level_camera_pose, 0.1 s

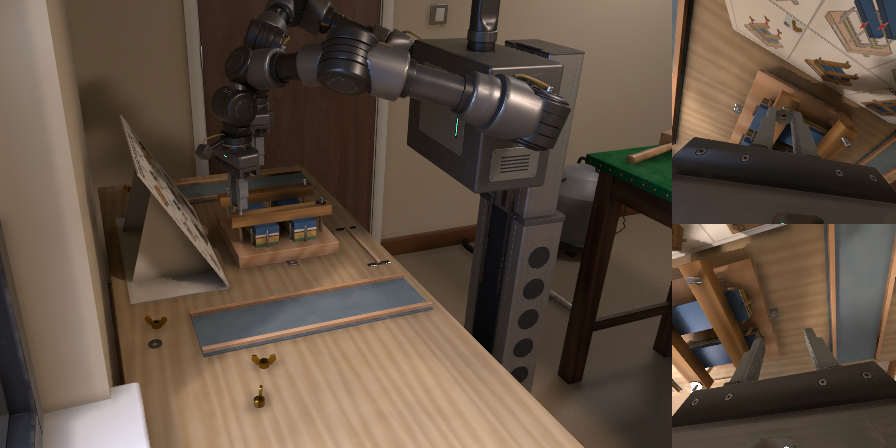R -189 511 1496, 0 100 0, -37 0 93, 56. L -199 531 1255, 0 100 0, -60 0 80, 22. Base. Camera 661, 1 42 91, 100 -2 0
R453628624500600500463500593056 L450633564500600500440500580022 B500500500

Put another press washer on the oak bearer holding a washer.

L450634564500600500440500580001
